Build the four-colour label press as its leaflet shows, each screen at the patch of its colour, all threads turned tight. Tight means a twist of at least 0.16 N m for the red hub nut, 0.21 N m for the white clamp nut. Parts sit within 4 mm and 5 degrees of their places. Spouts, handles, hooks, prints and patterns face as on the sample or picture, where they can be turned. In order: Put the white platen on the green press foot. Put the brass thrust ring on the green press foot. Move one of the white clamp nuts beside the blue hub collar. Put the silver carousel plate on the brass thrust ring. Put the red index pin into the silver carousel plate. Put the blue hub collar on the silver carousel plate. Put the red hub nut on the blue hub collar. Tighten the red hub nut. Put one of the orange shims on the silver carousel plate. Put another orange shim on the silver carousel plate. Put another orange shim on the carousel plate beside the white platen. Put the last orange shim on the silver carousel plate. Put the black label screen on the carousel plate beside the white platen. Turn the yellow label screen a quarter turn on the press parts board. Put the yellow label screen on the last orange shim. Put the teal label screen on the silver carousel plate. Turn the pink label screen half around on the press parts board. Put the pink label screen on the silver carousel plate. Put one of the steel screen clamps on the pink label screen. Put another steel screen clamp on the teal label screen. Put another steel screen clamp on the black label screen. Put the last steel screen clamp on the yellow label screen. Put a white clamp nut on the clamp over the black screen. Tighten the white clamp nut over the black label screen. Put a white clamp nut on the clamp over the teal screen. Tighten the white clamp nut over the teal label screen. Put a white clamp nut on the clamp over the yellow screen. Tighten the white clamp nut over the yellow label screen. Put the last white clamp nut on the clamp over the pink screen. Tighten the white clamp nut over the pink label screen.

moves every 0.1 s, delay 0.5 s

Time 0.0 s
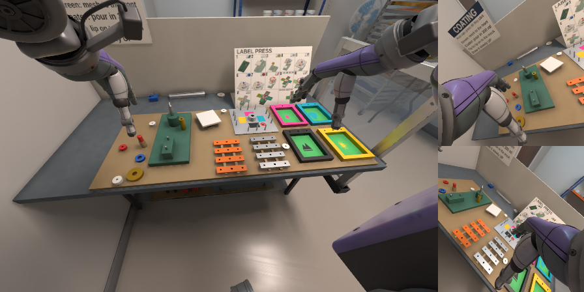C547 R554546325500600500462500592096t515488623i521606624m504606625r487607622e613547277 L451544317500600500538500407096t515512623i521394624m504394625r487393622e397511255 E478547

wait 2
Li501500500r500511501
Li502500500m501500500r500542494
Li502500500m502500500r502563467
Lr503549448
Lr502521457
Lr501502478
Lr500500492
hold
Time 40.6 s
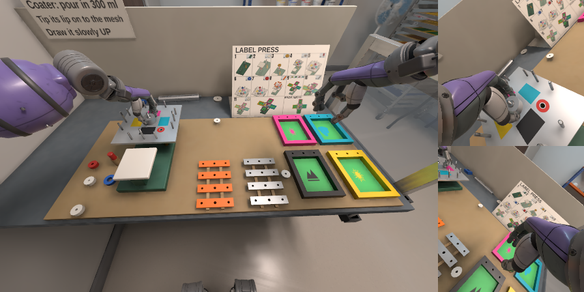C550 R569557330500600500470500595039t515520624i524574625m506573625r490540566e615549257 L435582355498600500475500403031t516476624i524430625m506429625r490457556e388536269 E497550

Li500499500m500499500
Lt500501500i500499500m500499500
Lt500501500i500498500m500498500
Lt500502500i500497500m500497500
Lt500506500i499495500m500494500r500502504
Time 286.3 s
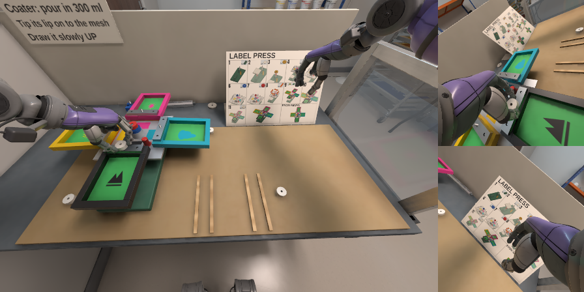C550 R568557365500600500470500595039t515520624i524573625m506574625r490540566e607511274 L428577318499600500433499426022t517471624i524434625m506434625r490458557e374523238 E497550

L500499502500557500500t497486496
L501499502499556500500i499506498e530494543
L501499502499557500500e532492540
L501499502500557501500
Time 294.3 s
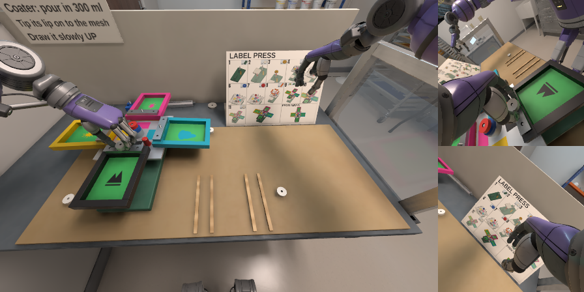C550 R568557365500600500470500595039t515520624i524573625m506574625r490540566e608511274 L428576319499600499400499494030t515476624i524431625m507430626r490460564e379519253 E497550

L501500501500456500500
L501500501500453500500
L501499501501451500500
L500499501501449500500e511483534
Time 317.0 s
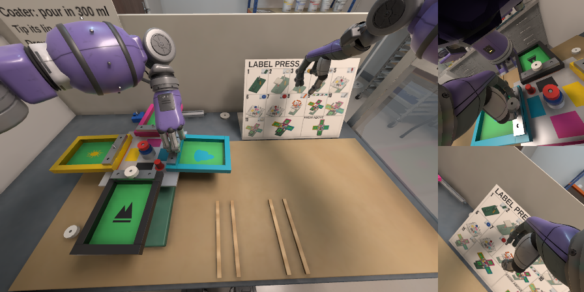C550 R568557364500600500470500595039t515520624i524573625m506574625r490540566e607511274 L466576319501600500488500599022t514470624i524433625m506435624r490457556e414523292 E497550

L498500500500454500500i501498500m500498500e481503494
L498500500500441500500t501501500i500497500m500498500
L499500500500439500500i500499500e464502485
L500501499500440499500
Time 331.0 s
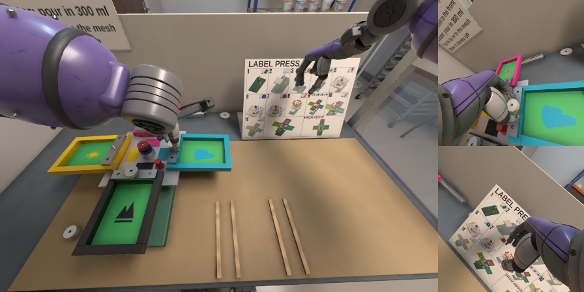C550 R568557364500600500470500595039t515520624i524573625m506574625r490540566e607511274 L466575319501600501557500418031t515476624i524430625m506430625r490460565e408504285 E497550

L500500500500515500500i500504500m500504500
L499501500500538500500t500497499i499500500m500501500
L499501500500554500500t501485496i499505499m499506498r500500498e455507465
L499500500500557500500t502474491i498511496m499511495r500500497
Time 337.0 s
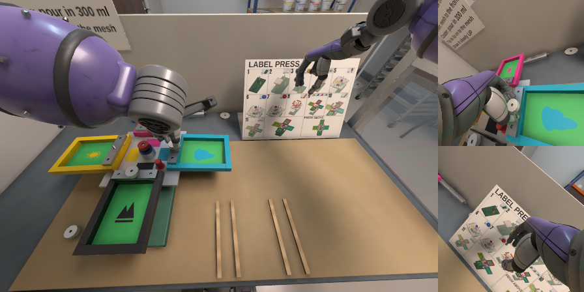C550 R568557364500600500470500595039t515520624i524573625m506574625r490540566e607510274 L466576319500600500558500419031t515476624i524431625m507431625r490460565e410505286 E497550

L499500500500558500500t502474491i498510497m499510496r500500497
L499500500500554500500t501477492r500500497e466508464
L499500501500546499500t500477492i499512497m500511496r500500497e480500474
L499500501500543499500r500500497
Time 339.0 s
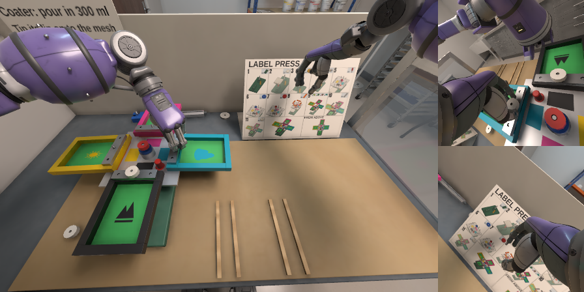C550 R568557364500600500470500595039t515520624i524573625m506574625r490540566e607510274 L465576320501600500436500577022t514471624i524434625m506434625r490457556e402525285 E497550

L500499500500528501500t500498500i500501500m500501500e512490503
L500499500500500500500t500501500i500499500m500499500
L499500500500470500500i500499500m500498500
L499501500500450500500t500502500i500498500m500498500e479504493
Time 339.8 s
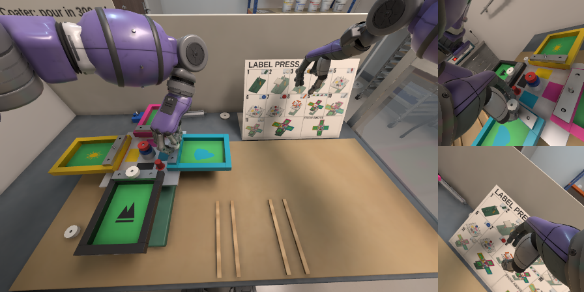C550 R568557365500600500470500595039t515520624i524573625m506574625r490540566e607510274 L466576320500600500542500591025t513474625i524434625m506433625r490457556e426514296 E498550

Re501505500 L500500499500440499500m500501500r500502506
L500499499500440499500t501500500r500502506e458492463
L500500499500440499500r500501504
L500498500501443499500e471484464
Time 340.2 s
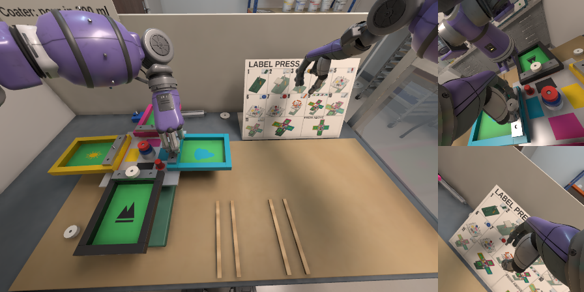C550 R568557365500600500470500595039t515520624i524573625m506574625r490540566e607511274 L465576320500600500462500592030t513475625i524431625m506430625r490457556e415516292 E498550

L500499499501451498500
L501499499500456498500
L501500499500461499500i499500500
L501500499500465500500e501480491
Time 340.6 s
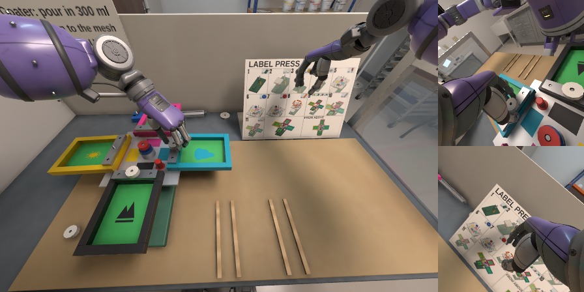C550 R568557364500600500470500595039t515520624i524573625m506574625r490540566e608511274 L465576320499600500405499530030t514476625i524431625m506430625r490459563e398514279 E498550

L501499499500468500500r500500501e499493495
L501500500500469500500e495507498
L500501500500466500500t501500500e495519503
L500501501500459500500r500500501e498526510
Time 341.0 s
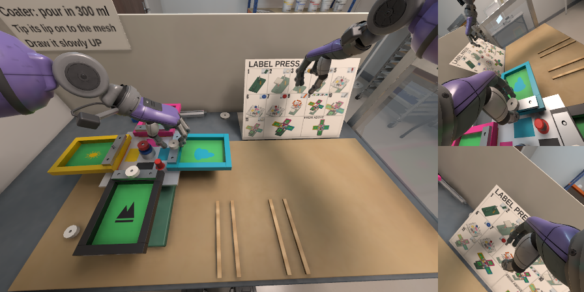C550 R568557364500600500470500595039t515520624i524573625m506574625r490540566e608511274 L465576320500600500408500461030t514476625i524430625m506431625r490459564e389507267 E497550

L500499502501454499500m501500500
L500499501500448500500
L501499501500443500500
L501500501500440500500
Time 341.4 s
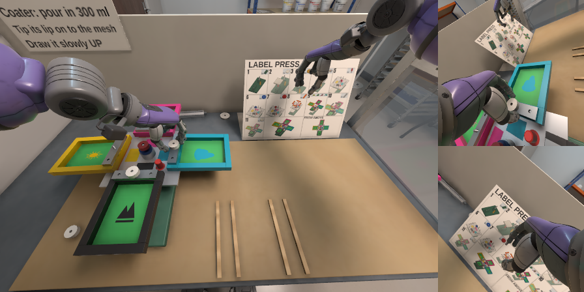C550 R568557364500600500470500595039t515520624i524573625m506574625r490540566e608511274 L465576319499600500435499424031t514476625i523430625m506431625r490459565e388503265 E497550

L501500501500445501500e548488537
L501500500500464501500
L501500500500486501500
L499501499
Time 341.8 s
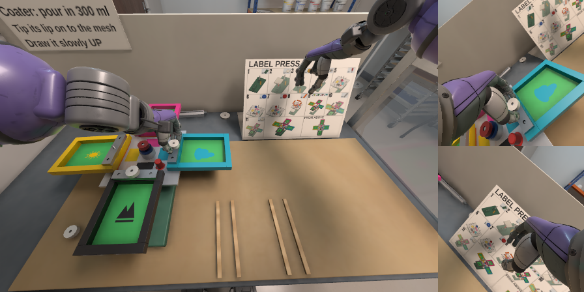C550 R568557364500600500470500595039t515520624i524573625m506574625r490540566e608511274 L465576319501600499498499400031t515476625i523430625m507430625r490459566e392509272 E498550

hold
hold
hold
Lt500495500i500505500m500505500
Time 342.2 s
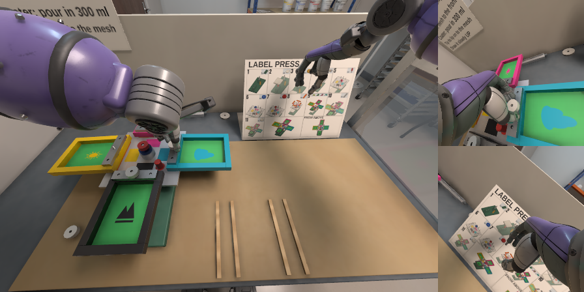C550 R568557364500600500470500595039t515520624i524573625m506574625r490540566e607511274 L466576319501600500557500418031t515476625i523430625m507430625r490459566e408506286 E497550

L500500500500504500500
L500500500500524500500t500498500i500502500m500501500
L500500500500545500500t501492498i500502499m499502499e463503472
L499500499500557500500t501484495i499506498m499506497r500500497
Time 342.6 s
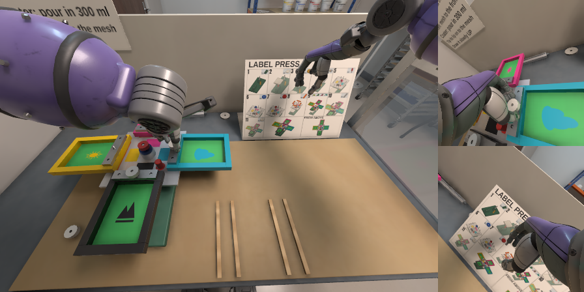C550 R568557364500600500470500595039t515520624i524573625m506574625r490540566e607511274 L466576319501600500558500419031t515476625i523430625m507430625r490459566e409506286 E497550

L499500499500558500500t500480493i499509497m499509496e457509459
L499499500501554499500t499480493i499510497m500510496r500500497
L499499501501548499500t499479493i499511497m500511496r500500497e480499473
L498499501500543499500t499477492i498512496m500512495
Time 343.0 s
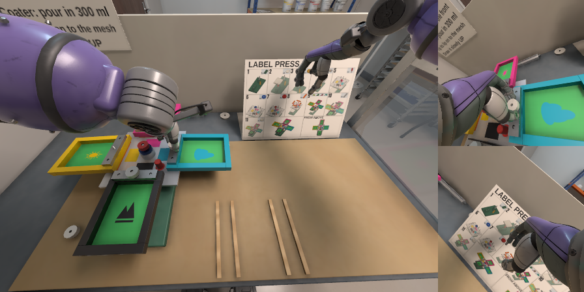C550 R568557364500600500470500595039t515520624i524573625m506574625r490540566e607511274 L466576319500600500538499408026t516474625i524433625m507433626r490459566e406507284 E497550

L499499501500540500500t499478492r500500497
L499499501500538499500i498511497m500511496r500499497e497508498
L499499502500537499500t499479493e496524503
L499499502500540499500t498480493r500499498e499535510
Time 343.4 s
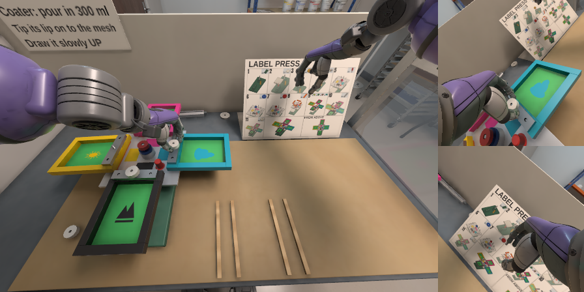C550 R568557364500600500470500595039t515520624i524573625m506574625r490540566e608511274 L466576319500600500461500408022t517471624i524434625m506434625r490459562e389509269 E497550

L499499501500544500500
L500499501500548500500t498482494i499510497m500510496r500499498
L500499501500554500500t498483494
L500499501499558499500r500499499e533509537
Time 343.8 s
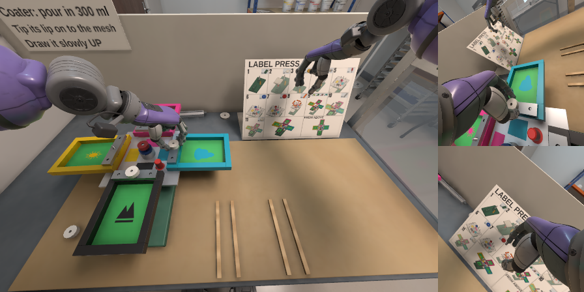C550 R568557364500600500470500595039t515520624i524573625m506574625r490540566e607511274 L465576319500600500417500445022t517471624i523434625m506434625r490459558e386509265 E497550

L500499501499559499500t498484495i499509498
L501499501500560500500e543501536
L501499501500559501500t499482494i499510497
L501498500500560501500e544498528
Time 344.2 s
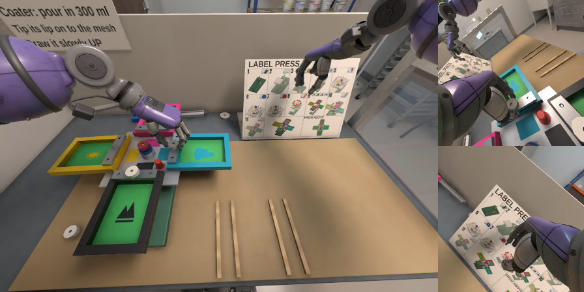C550 R568557364500600500470500595039t515520624i524573625m506574625r490540566e607511274 L465576319499600501400499507022t516470624i524433625m506433625r490458556e389520271 E497550

L502499500500561501500e543490523
L502498500500560501500t500483495i498508498e541473517
L502498500500559501500e536465511
L501498500499547501500t500491497i499504499m500505498e527472505
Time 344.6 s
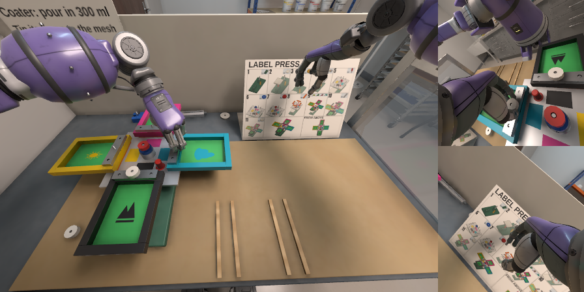C550 R568557365500600500470500595039t515520624i524573625m506574625r490540566e608512274 L465577320501600501439500579022t515471624i524434625m507433625r490457556e403524285 E497550

L501498499499524501500t500499500i501500500m500500501
L500498499500495501500t500501500i501499500m500499500
L500499500500465500500t499501500i500499500m500498500e489503497
L499500500500447500500t499501499i500498499m500498499
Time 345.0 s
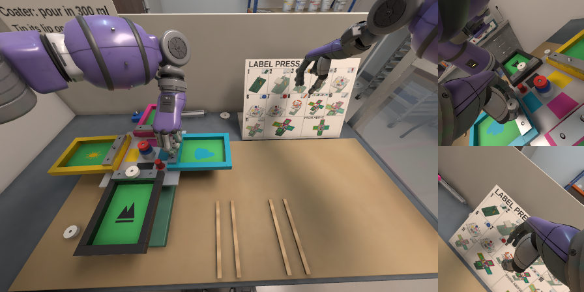C550 R568557364500600500470500595039t515520624i524573625m506574625r490540566e608511274 L466576320501600501521499598022t514471624i524434625m507433625r490457556e420519295 E498550

L499500500500441500500i500498500e468503488
L499500499500441500500i500499500
Re500499499 L499500500500441500500t500501500m500501500r500501502e459498477
L499501499499441499500t501502501m500500501r500502506
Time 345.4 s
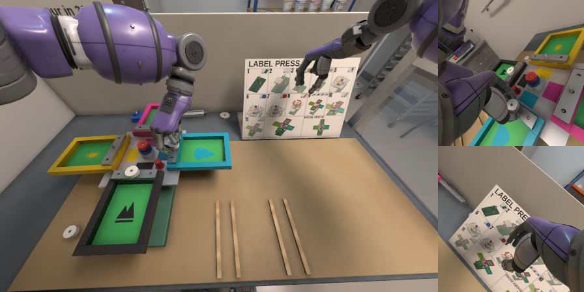C550 R568557364500600500470500595039t515520624i524573625m506574625r490540566e607511274 L466576320500600500539500592026t515473624i525433625m507432625r490457556e426512296 E497550

L500499499500441499500r500503506e457495467
L500499499500440499500r500501505e460491464
L500500499500440499500i499499500r500500504e466486463
L500500499500445499500r500500503
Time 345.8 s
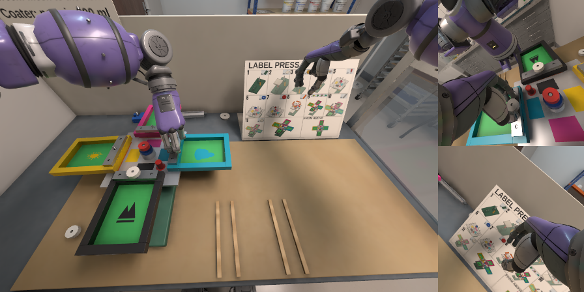C550 R568558365500600500470500595039t515520624i524573625m506574625r490540566e608512274 L465577320499600501457499590028t514474623i524431625m507430625r490457556e414514291 E497550

L500499499501451499500e485477472
L500499500501457499500r500500501
L500499499500462500500
L501500499500469500500e509470493
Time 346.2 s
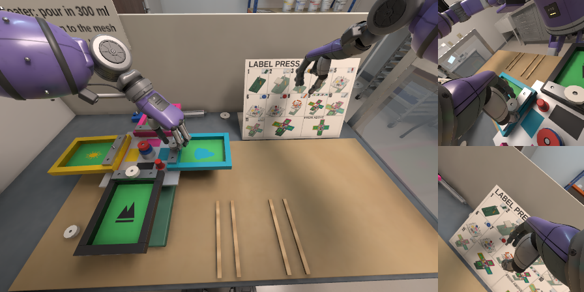C550 R568557364500600500470500595039t515520624i524573625m506574625r490540566e608511274 L465576320499600500404499526030t515476624i524431625m507430626r490460563e397511279 E497550

L501500499500473500500e508481497
L501500499499474499500r500500501e502495499
L501500500499471500500e494511501
L500501500500465500500e490527505
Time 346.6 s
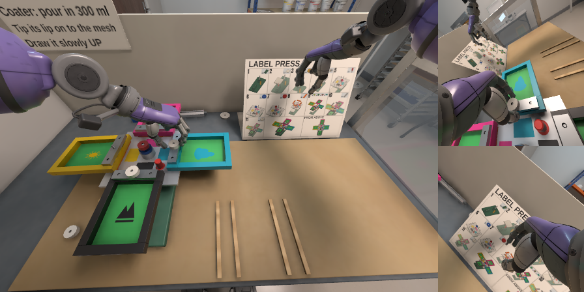C550 R568557364500600500470500595039t515520624i524573625m506574625r490540566e607511274 L465576320500600500409500458031t515476624i523430625m507430626r490460565e391502267 E497550

L500500502501459500500e495533513
L500499502501453500500m499500499e508524523
L500499501500446500500
L501499501500441500500e543493540
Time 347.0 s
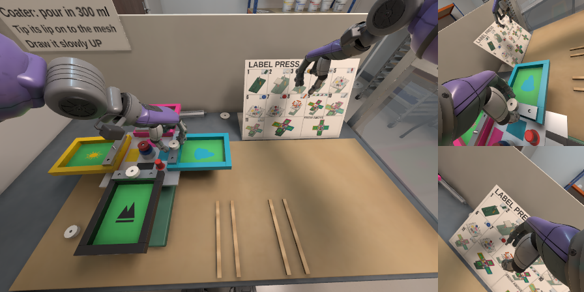C550 R568557365500600500470500595039t515520624i524573625m506574625r490540566e607511274 L465576319500600499432500427031t515476624i523430625m507430626r490460566e393493265 E497550

L501500501500440501500
L501500500500454501500
L500501499500477501500
hold
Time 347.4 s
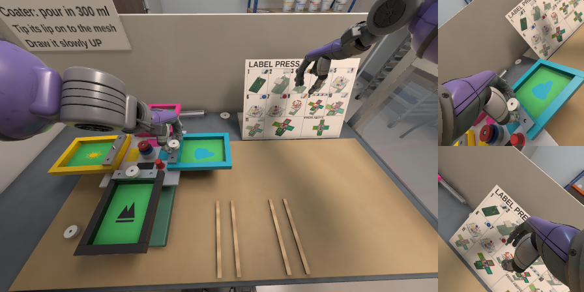C550 R568557364500600500470500595039t515520624i524573625m506574625r490540566e608511274 L466576319500600499487500401031t515476624i523430625m506430625r490460566e392504270 E498550

hold
L500500500
Lt500495500i500503500m500504500
hold
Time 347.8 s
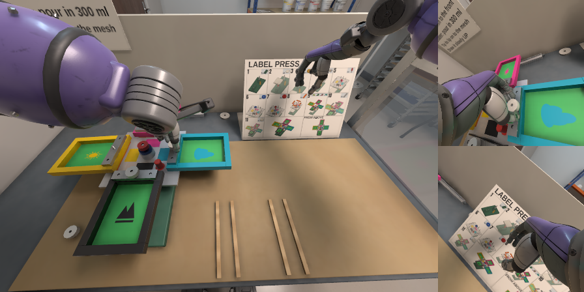C550 R568557364500600500470500595039t515520624i524573625m506574625r490540566e607511274 L466576319501600500556500417031t515476624i523430625m506430625r490460566e408503284 E497550

L500500500500512500500t500495500i500503500m500504500e491497493
L499500501500533500500t500501500i500503501m500504501
L499500500500549500500i500504500m500499500e457504468
L499501499500555500500t500492498i500501499m500502499
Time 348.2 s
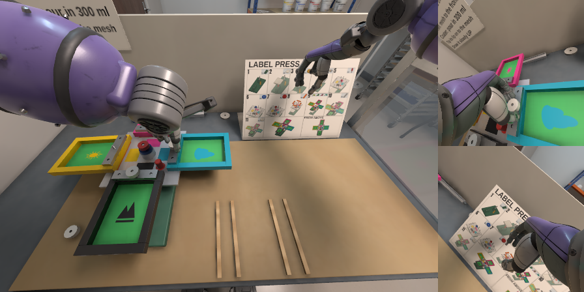C550 R568557364500600500470500595039t515520624i524573625m506574625r490540566e607511274 L466576319500600500558500418031t515476624i523430625m506430625r490460566e410503286 E498550

L500500499500555499500t501478493i499506497m500507496r500500497e460510462
L500500499500551499500t503468488i498514495m500514494
L500500500500547499500t503468487i498517495m500515494r500500497
L500500500500542499500t502470488r500500497
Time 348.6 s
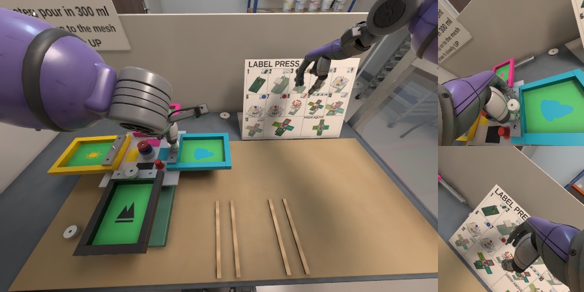C550 R568557364500600500470500595039t515520624i524573625m506574625r490540566e607511274 L465576320500600500531500405026t516475625i524433626m506434626r490460566e405502282 E497550

L500499501501538499500m499515494
L500499501501535500500r500500497e495515499
L500500501501537500500t502469487r500499497e496529505
L500500501500539500500e499534510
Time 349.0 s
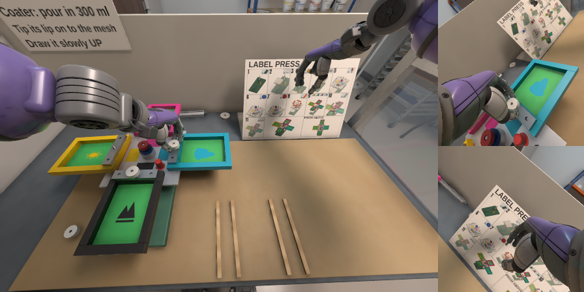C550 R568557364500600500470500595039t515520624i524573625m506574625r490540566e608511274 L465576319499600499457499410021t516470624i524433625m506434625r490459564e390506268 E497550

L500500501500542500500r500499497
L500500501500548500500
L500499500500554500500
L500499500500557500500r500499499
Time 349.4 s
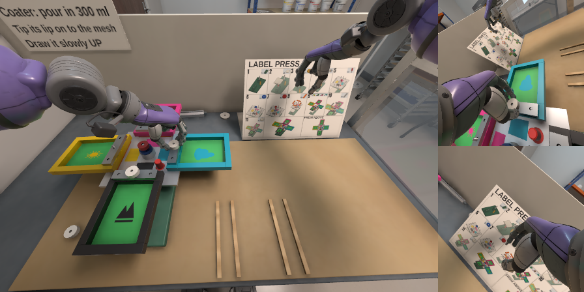C550 R568557364500600500470500595039t515520624i524573625m506574625r490540566e607511274 L465576319500600500417500445021t516471624i524434625m505435624r490459560e386509265 E497550

L501500500500557500500e537507537
L501500500500558501500t499470488i497518494
L500499500500558501500e543496531
L499500500500557501500e543491527
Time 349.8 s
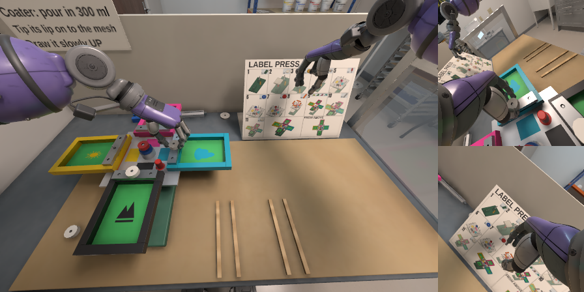C550 R568557365500600500470500595039t515520624i524573625m506574625r490540566e607511274 L465577320500600500400500505021t517470624i524433625m505435624r490458557e389520271 E497550

L499500500501557500500t498472489i498521493m501511495
L499500499501556501500e537485517
L499499499501552501500t493474489e531476511
L497499500500532501500
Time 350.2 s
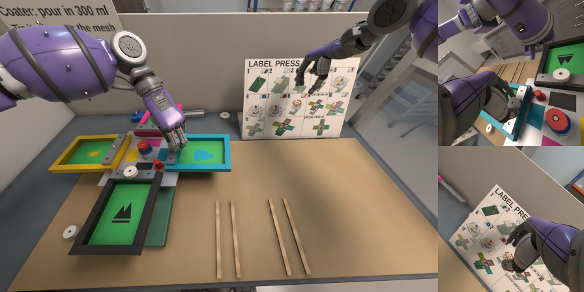C550 R568557364500600500470500595039t515520624i524573625m506574625r490540566e607511274 L466576320501600500435500576020t518469624i523431626m505437624r490457556e402524285 E497550

L496500501500512501500t490474489i499522493
Lt496475489m501507496
Lt495476490i499521493
Lt497483494i499515496m501505498
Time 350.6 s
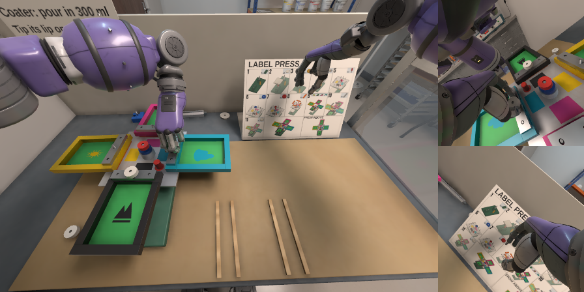C550 R568557365500600500470500595039t515520624i524573625m506574625r490540566e607511274 L467577320501600500510500600019t522468624i522430626m504437624r490457556e419521295 E498550

Lt505497500i499503500m500501500
Lt507503501i500498500m499498500
Lt506503501i500498500m499497500
L495500501501496501500t505502500i500497500m500496500
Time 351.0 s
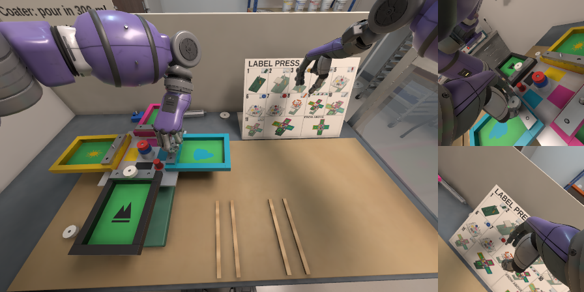C550 R568556364500600500470500595039t515520624i524573625m506574625r490540566e607511274 L467576319501600499528500596017t515467623i523430626m505439624r490457556e424516296 E498550

L496500501501478501500t504501500i500497500m500497500e489500496
L496500501500459500500t503502500i500497500m501496500e478500491
L497501500500450500500i500499500e471499487
L498501500500453500500t499501500i501504500m502497501r500503510
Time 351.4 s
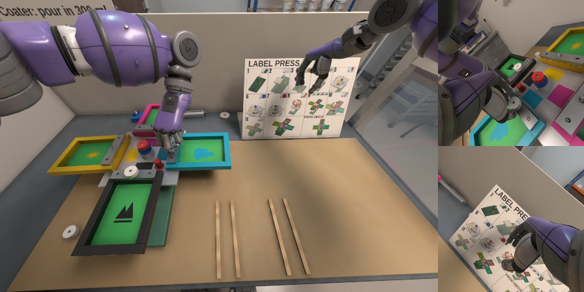C550 R568556364500600500470500595039t515520624i524573625m506574625r490540566e607511274 L467576319501600500528500596020t512470624i523430626m504439624r490457556e424516296 E497550

L500501500500471500500t498501500i501510499
Lt499495499i500503499m501501500
Lt501481495i499507498m500509497r500499500
L500500500500503500500t503470489i498512496m499514494r500500497
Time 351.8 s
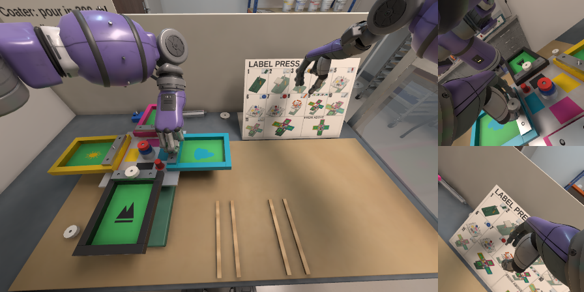C550 R568557365500600500470500595039t515520624i524573625m506574625r490540566e607511274 L466576320500600500490500600028t517473624i523426626m505433624r490457556e420517294 E497550

L500500499500516500500t503469488i498514496m499514495r500500497
L500500499500529500500i498515496m500514495r500500497
L500500500500535500500i499516495r500500497e523497511
L500500500500535500500t500471488
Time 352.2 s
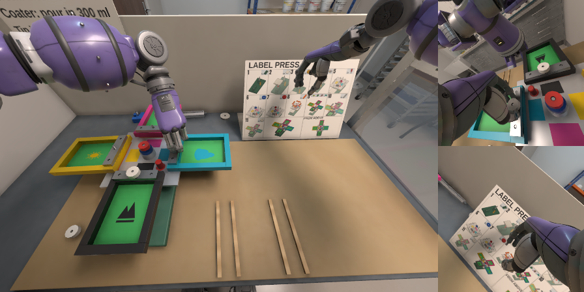C550 R568558365500600500470500595039t515520624i524573625m506574625r490540566e607511274 L466577320500600500457500590025t516472624i523431625m506433625r490460566e412517291 E498550

L499500500501536501500t496472488i499517495r500499497
L498500500501534501500e515496505
L497500501500521501500t490473488i498518494r500499497
L496500502500508501500
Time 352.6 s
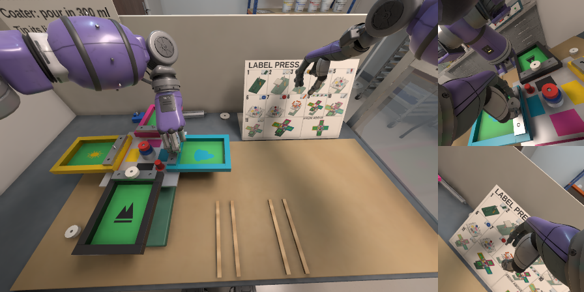C550 R568558365500600500470500595039t515520624i524573625m506574625r490540566e607511274 L466577320501600500484500599020t519469624i523431625m505435624r490460562e416518293 E498550

Lt487473488r500499498
hold
Lt490481493i499513497m501508497
Lt497494498i500504499m500502499r500500501
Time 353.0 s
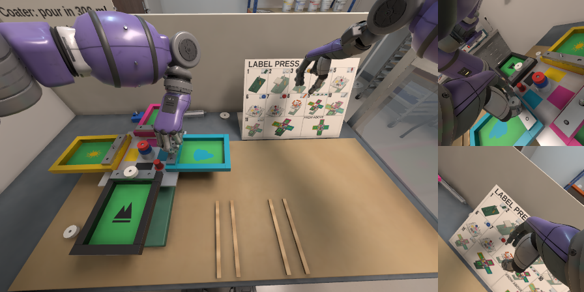C550 R568557364500600500470500595039t515520624i524573625m506574625r490540566e607511274 L467576320501600500530500595018t526467623i524430625m505437624r490459558e424516296 E498550

Lt500501500i500499500m500499500r500501501
Lt500501500i500499500m500498500
L496500501501496500500t500502500i500498500m501498500
L497500501501477500500t500502500m501498500
